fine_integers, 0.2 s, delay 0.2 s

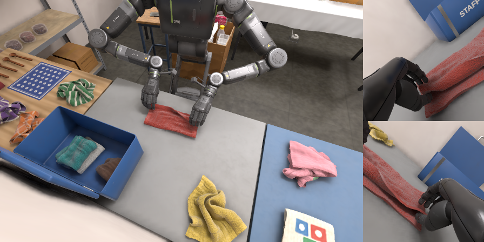R 466 -71 806, 49 5 -87, 86 8 50, 19, tips 15 31 124, 21 64 126, 4 64 125, -13 63 122, -28 65 110. L 509 156 809, 48 -12 -87, -84 22 -50, 23, tips 15 -28 124, 21 -66 125, 4 -67 125, -12 -65 122, -28 -66 109. Base. Camera 965 214 1514, -53 -14 -84, -25 97 0
46629,-7063,80577,18455,20311,5405,1858,1485,3057,12414,2083,6446,12574,425,6383,12494,-1264,6263,12189,-2812,6531,10958,50944,15579,80896,-16916,21843,-5836,2345,1509,-2798,12415,2096,-6622,12515,407,-6664,12536,-1246,-6452,12154,-2765,-6593,10948,0,0,0

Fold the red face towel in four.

46697,-7008,80621,18449,20318,5413,2287,1510,2751,12415,2083,6478,12502,425,6583,12494,-1293,6594,12186,-2737,6743,10963,50916,15530,80899,-16911,21852,-5850,2614,1481,-2662,12458,2088,-6731,12509,407,-6764,12536,-1244,-6799,12142,-2782,-7031,10966,20,-4,-1
